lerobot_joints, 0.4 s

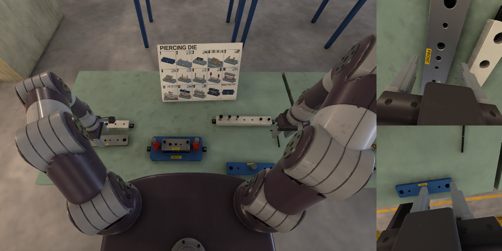R joints 34 16 36 105 0 23 -35, 334 -374 1056, 0 0 -100, 0 -100 0, 39. L joints 33 46 42 71 -1 21 59, 399 408 909, -1 0 -100, 100 2 -1, 72. Torso joints 869. Base. Head -1 61. Camera 8 0 1727, 48 -1 -88, -1 -100 0
{"right_j1.pos": 34.3, "right_j2.pos": 16.3, "right_j3.pos": 35.5, "right_j4.pos": 105.1, "right_j5.pos": 0.2, "right_j6.pos": 22.7, "right_j7.pos": -34.7, "right_grip.pos": 42, "left_j1.pos": 32.7, "left_j2.pos": 46.3, "left_j3.pos": 41.9, "left_j4.pos": 70.8, "left_j5.pos": -0.7, "left_j6.pos": 21.5, "left_j7.pos": 58.8, "left_grip.pos": 77, "t1.pos": 869.5, "forward.pos": 0.0, "left.pos": 0.0, "turn_left.pos": 0.0, "pan.pos": -0.7, "tilt.pos": 61.1}

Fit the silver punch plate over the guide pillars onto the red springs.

{"right_j1.pos": 34.3, "right_j2.pos": 16.3, "right_j3.pos": 35.5, "right_j4.pos": 105.1, "right_j5.pos": 0.0, "right_j6.pos": 22.6, "right_j7.pos": -34.5, "right_grip.pos": 42, "left_j1.pos": 33.2, "left_j2.pos": 51.6, "left_j3.pos": 41.7, "left_j4.pos": 67.2, "left_j5.pos": -0.8, "left_j6.pos": 19.9, "left_j7.pos": 58.4, "left_grip.pos": 77, "t1.pos": 869.5, "forward.pos": 0.1, "left.pos": 0.0, "turn_left.pos": 0.0, "pan.pos": -0.8, "tilt.pos": 61.1}
